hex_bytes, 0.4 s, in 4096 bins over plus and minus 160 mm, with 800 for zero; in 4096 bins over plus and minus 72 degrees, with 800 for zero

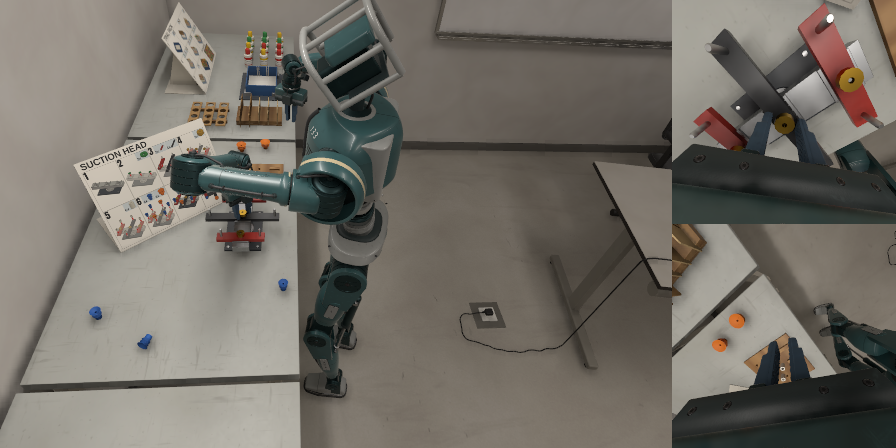R -104 926 1438, -1 100 -1, 94 1 -34, 14. L -232 1027 1018, -1 100 0, 72 1 69, 33. Base. Camera 1970, 5 72 69, 100 -7 0

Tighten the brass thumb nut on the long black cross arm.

800800800800800800DF47FB80F80580480424BB2C800800800
